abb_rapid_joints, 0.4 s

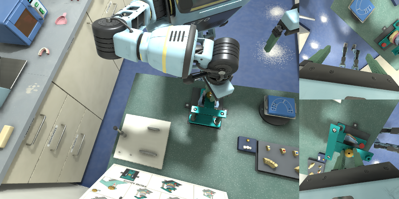R joints 150 34 -107 101 115 -87 147, 490 -154 140, 1 0 -100, -99 -10 -1, 24. L joints 146 31 -84 106 -62 102 -101, 419 112 214, 0 0 -100, 0 -100 0, 110. Torso joints 378. Base. Camera 725 -340 733, -43 -4 -90, 24 96 -15
T_ROB_R: MoveAbsJ [150.1,34.2,-106.6,101.3,114.7,-86.7,147.0], vmax, fine, tool0;
T_ROB_R: g_MoveTo 24.3;
T_ROB_L: MoveAbsJ [145.8,31.3,-84.2,106.1,-62.2,101.7,-101.0], vmax, fine, tool0;
T_ROB_L: g_MoveTo 110.0;
Set_torso [377.9];
Set_base [0.0,0.0,0.0];

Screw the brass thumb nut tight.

T_ROB_R: MoveAbsJ [150.7,34.2,-107.3,101.6,115.0,-86.1,154.1], vmax, fine, tool0;
T_ROB_R: g_MoveTo 16.4;
Set_base [-0.1,0.0,0.0];
